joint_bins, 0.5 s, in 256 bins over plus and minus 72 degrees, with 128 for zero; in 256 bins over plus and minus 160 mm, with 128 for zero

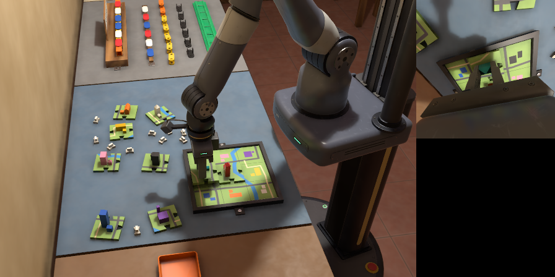R joints -8 46 103 1 31 20, 445 58 892, 0 0 -100, -22 -98 0, 25. Torso joints 589. Base. Camera 753 916 1768, -27 -71 -64, -93 36 -1

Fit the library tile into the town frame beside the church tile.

128 130 128 128 126 128 1 128 128 128 128
